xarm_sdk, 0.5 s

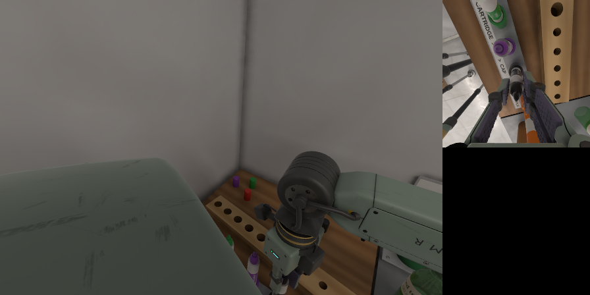R 404 218 930, 1 0 -100, 99 12 1, 22. Base. Camera 196 78 1366, 40 76 -52, 89 -46 0
arm.set_servo_cartesian([403.7, 218.1, 930.2, 179.7, -0.1, 96.9])
arm.set_gripper_position(157)
base.move(0.0, 0.0, 0.0)

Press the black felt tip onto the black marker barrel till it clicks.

arm.set_servo_cartesian([403.8, 218.3, 923.5, 179.8, 0.0, 96.9])
arm.set_gripper_position(93)
base.move(-0.2, 0.0, 0.0)
